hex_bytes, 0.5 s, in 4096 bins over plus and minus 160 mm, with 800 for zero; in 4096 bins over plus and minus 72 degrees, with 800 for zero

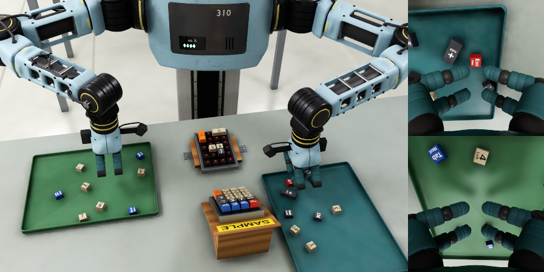R -222 742 656, -6 100 -1, 22 0 -98, 14, tips 19 -15 109, 19 15 109, -19 15 109, -19 -15 109. L 230 757 635, 7 100 2, -13 -1 99, 14, tips 19 15 109, 19 -15 109, -19 -15 109, -19 15 109. Base. Camera 781, 0 70 72, 100 0 0

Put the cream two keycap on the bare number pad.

5B99008C4824808A49DFB8008008008008008008008008008008008008057FF800800800800E09800800800800800800800800800800800800800800800
